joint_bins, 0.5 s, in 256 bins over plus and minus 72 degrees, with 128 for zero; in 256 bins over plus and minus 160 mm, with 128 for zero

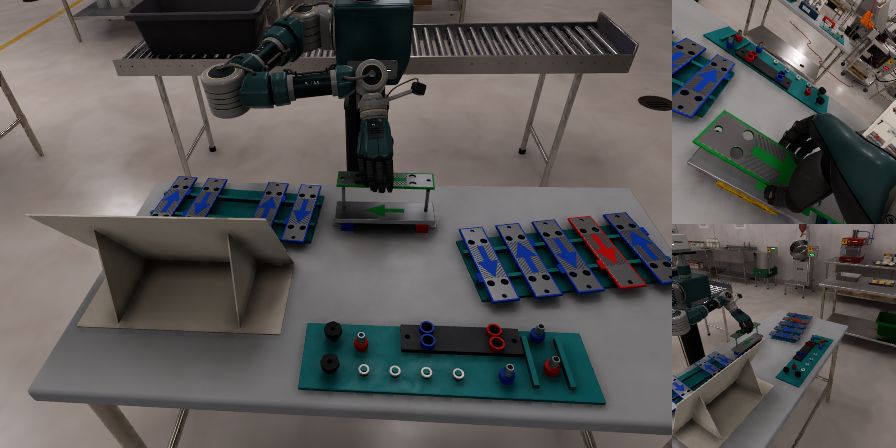R joints 84 27 -87 124 49 -91 97, 457 58 137, 0 12 -99, 100 2 0, 51, tips 15 12 124, 21 78 125, 4 78 125, -12 78 122, -28 74 109. Torso joints 703. Base. Camera 1315 32 751, -75 -8 -66, -8 100 -4

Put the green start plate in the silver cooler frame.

127 128 127 127 126 131 126 94 128 128 128 128 128 128 128 128 128 128 128 128 128 128 128 128 128 128 128
